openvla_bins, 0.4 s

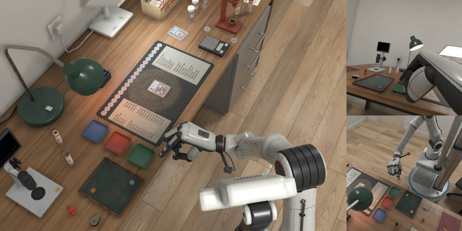R -34 138 1365, -78 46 43, -61 -72 -33, 0, tips 30 63 114, 24 68 177, 8 62 106, -14 57 94, -32 55 84. Camera 1317, -2 -54 -84

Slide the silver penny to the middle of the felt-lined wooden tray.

74 164 135 163 137 81 0 128 128 128 128 128 128 128 128 128 128 128 128 128 128 128
